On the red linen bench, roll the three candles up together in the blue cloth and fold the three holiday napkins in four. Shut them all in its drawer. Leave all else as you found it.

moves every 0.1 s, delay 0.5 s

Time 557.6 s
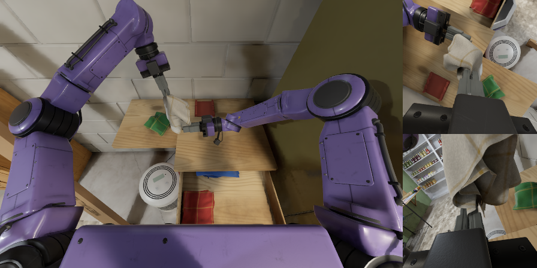C554 R480616343401514495499528596006e571545305 L466582357523595481406518471003e408560303 E500554

R526477511507497483500 L500503504499491499500
R523479510506497484500 L500502503499492500500
R519482508505497486500 L500502503499493500500
R514486506503498489500 L500501502499495500500
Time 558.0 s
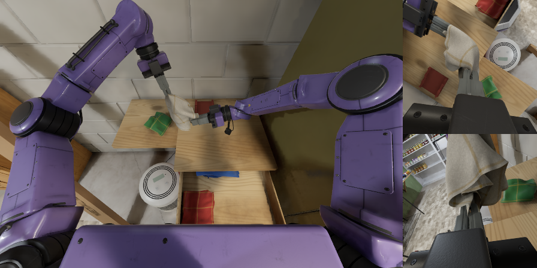C554 R491608349406533495501519598006e570531297 L466583360525595483410517461003e408560304 E500554

R509491504502498493500
R504496502501499497500 L500500501500498499500
L500500500
R501500500
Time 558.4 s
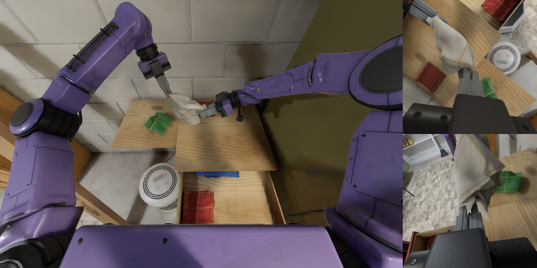C554 R499601352414551495501512599006e567522290 L466584361528595485415517451003e407560303 E500554

hold
L500500500
hold
hold
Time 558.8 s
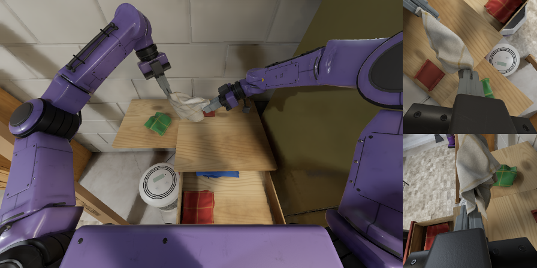C554 R502598354418558495500509600006e565520289 L466584362529595485417517448003e407561303 E500554

hold
hold
hold
hold
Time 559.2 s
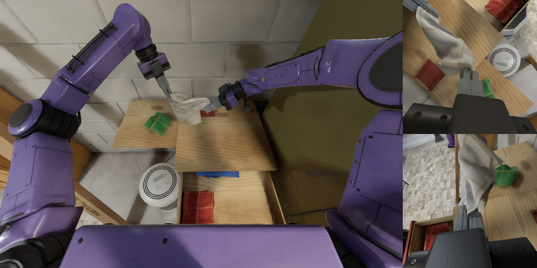C554 R502598354418557495500509600006e565520289 L466584361529595486417518447003e407561303 E500554

hold
hold
hold
hold
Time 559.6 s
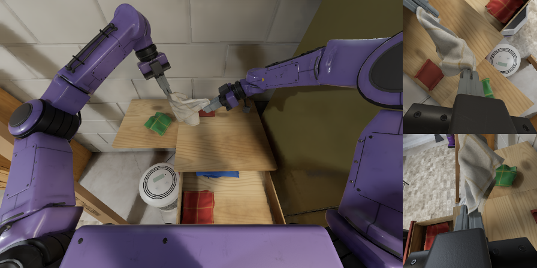C554 R502598354418557495500509600006e565520289 L466584362529595486417518447003e407561303 E500554

hold
hold
hold
hold
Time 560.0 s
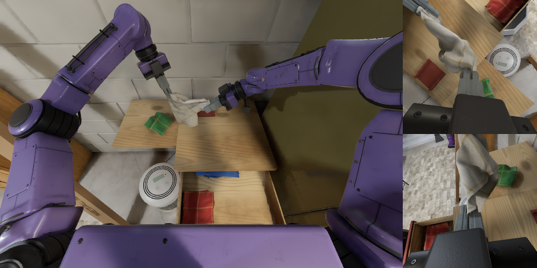C554 R502598354418557495500509600006e565520289 L466584362529595486417518447003e407561303 E500554

hold
hold
hold
hold
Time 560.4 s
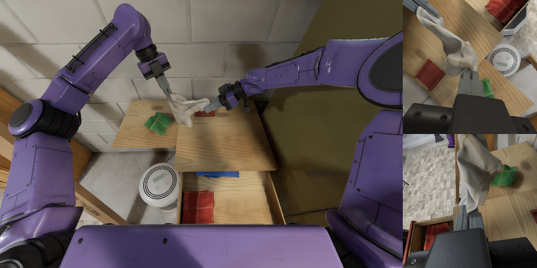C554 R502598354418557495500509600006e565520289 L466584362529595486417518447003e407561303 E500554

hold
hold
hold
hold
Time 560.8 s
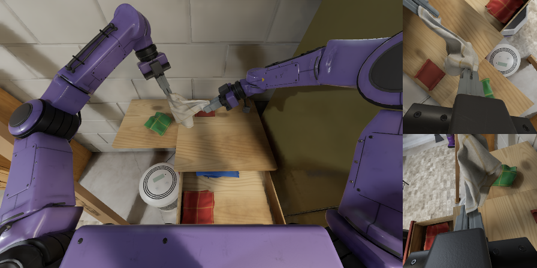C554 R502598354418557495500509600006e565520289 L466584362529595486417518447003e407561303 E500554

hold
hold
hold
hold
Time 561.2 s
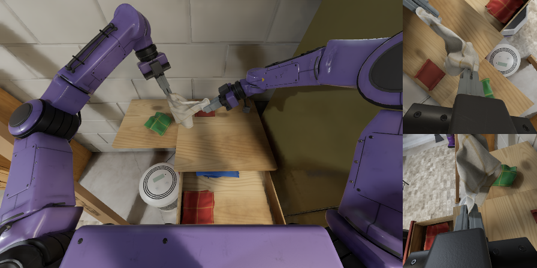C554 R502598354418557495500509600006e565520289 L466584362529595486417518447003e407561303 E500554

hold
R501498501501500499500 L499499500499499500507
R502497502502500497500 L498499500499498500517
R503495503503500495500 L497498501499496500500
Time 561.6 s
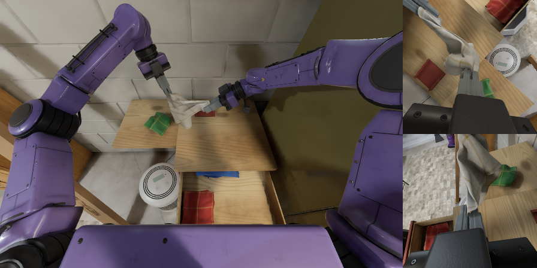C554 R502598354418557495500509600006e565520289 L466584362529595486417518447003e407561303 E500554

R504493503503499494500 L497498501499495499510
R505492504503499493500 L497497501499494499500
R506490504503500492500e486492491 L497498501498494499500
R507489505504500491500 L498500501497492499500
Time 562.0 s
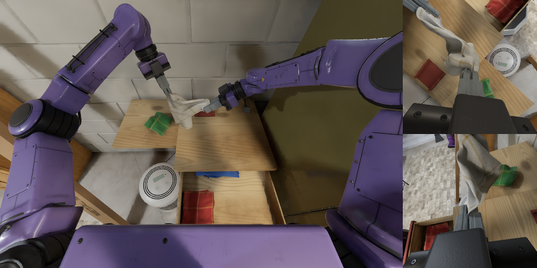C554 R502598354418558495500509600006e565520289 L466584362529595485417518447010e407561303 E500554

R507487504504500490500 L498502501496491498500
R508484505504500488500 L498505500495490497500
R509481505504500487500 L497507500494489496500
R510477506505501486500 L497510501493487494500
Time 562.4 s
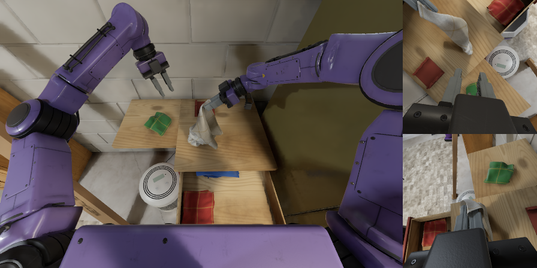C554 R504596355422563496500506600006e563518287 L465584362531594486420517443030e406560303 E500554

R511475506505501485500 L497512501492486494500
R511474505505501485500 L498514501491485493500
R511474505505501485500 L499516500491484493500
R511475505505500485500 L499517501491484492500
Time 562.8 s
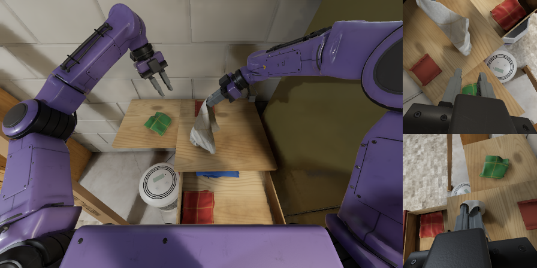C554 R506592356430571499500501600006e558515283 L464584362534593485426516434030e405560302 E500554

R510475506505500485500 L499518501491485492500
R510477505504501485500e489497492 L499517501491486491500
R509479505504501486500e495498494 L500518501492487491500e488519493
R508481504504501487500e499498496 L501519501493487490500
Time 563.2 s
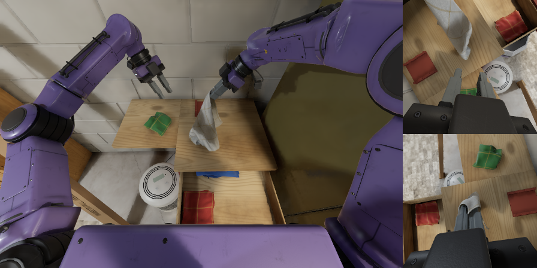C554 R510584358443582504501496600006e552511277 L463588363542589483439514422030e402563301 E500554

R508482504503501488500e496499496 L503521501494487490500
R507483504503501488500e495499497 L506523501494487489500
R506483504503502488500e496500498 L507526501494488488500
R506484504503502488500e498500499 L510529500495488487500
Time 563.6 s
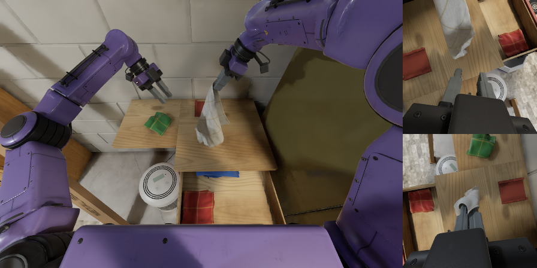C554 R514574360460591510500489599006e547509273 L463595363555582482457510410030e397569299 E500554

R506485503503502488500e499500500 L511530500495488486500
R506485503503502488500e498500500 L512530500495488486500
R505486503503502489500e497501500 L512529500495488486500
R505488503503502490500e496502500 L511527500496489487500
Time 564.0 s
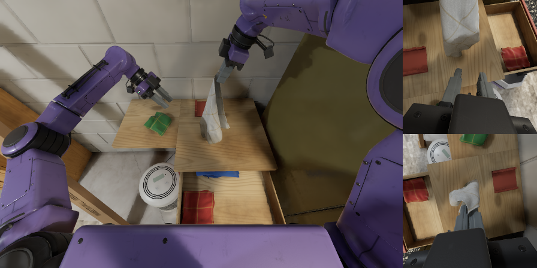C554 R516569362472595513500486599006e546509272 L464601363565574485470507405030e393574296 E500554

R504489502502502492500e496502501 L511525500496490489497
R503491502502502493500e498501501 L509520500497492491497
R503493501501501495500e500501502 L507516500498494493500
R503496501 L504510500
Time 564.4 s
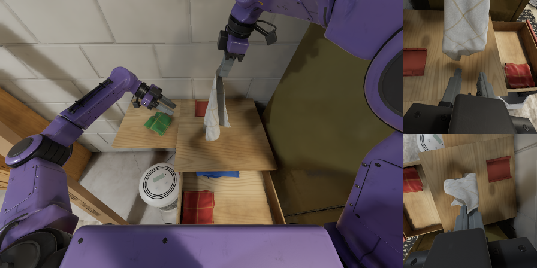C554 R518564363486598517500483598006e545509272 L467611363578562491485505401030e390583292 E500554

hold
hold
hold
hold
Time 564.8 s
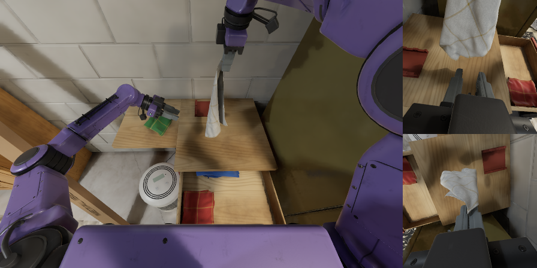C554 R519560364497598520500480598006e544510272 L471619363586551498497501400027e388590289 E500554

hold
hold
hold
hold
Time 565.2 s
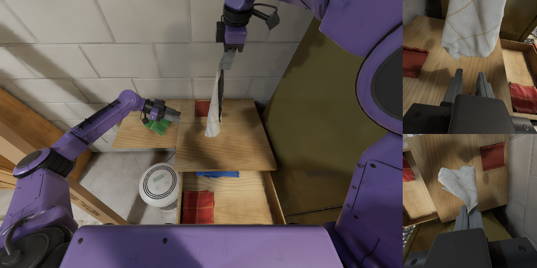C554 R520559364499598521500479598006e544510272 L472622364588548500500500400027e388592288 E500554

hold
hold
hold
hold
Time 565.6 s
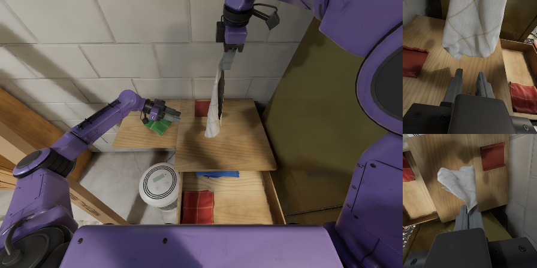C554 R520559364499598521500479598006e544510272 L472622364588548500500500400027e388592288 E500554

hold
hold
hold
hold
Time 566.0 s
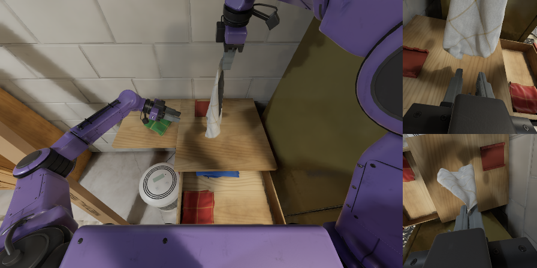C554 R520559364499598521500479598006e544510272 L472622364588548500500500400027e388591288 E500554

hold
hold
hold
hold
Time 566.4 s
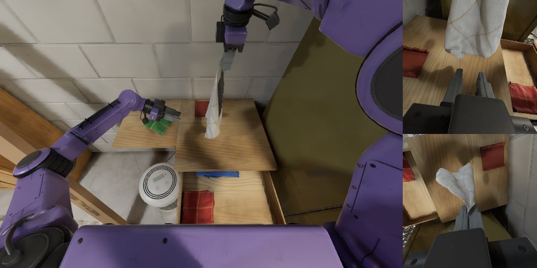C554 R520559364499598521500479598006e544510272 L472622364588548500500500400027e388591288 E500554

hold
hold
hold
hold
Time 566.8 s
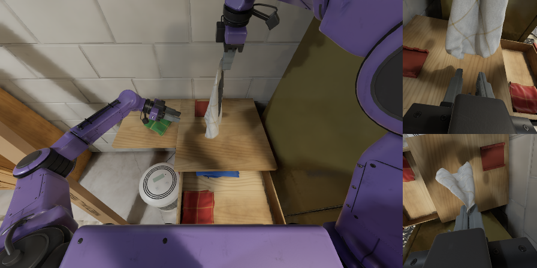C554 R520559364499598521500479598006e544510272 L472622364588548500500500400027e388591288 E500554

hold
hold
hold
hold
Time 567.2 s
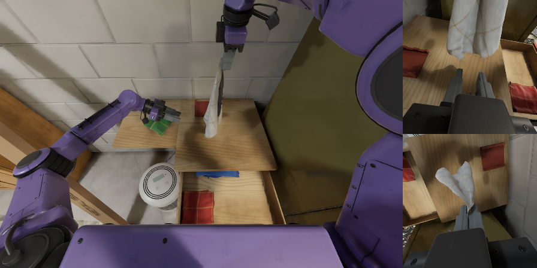C554 R520559364499598521500479598006e544510272 L472622364588548500500500400027e388591288 E500554

hold
hold
hold
hold
